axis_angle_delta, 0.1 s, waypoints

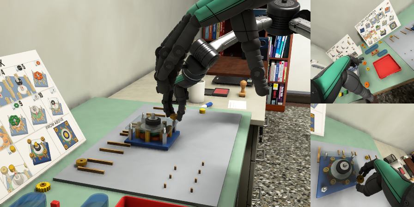R 561 -265 78, 0 0 -100, 70 -72 0, 29, tips 15 24 124, 23 69 125, 6 68 125, -10 40 61, -22 40 56. L 423 293 307, 0 0 -100, -100 0 0, 96, tips 15 12 123, 21 -106 124, 4 -106 125, -13 -107 122, -28 -104 102. Base. Camera 401 732 408, 21 -94 -28, -98 -22 1

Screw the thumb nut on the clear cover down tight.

right position: 0.0 0.0 0.0; rotation: 0.02 0.00 1.00 26.5; gripper: 2.9; thumb: 0.0 0.0 0.0; index: 0.0 0.0 0.0; middle: 0.1 0.1 0.0; ring: 0.0 0.0 0.4; little: 0.1 0.0 0.1
left position: 0.0 0.0 0.1; rotation: 0.89 0.37 0.28 0.1
base: -0.1 0.0 0.0
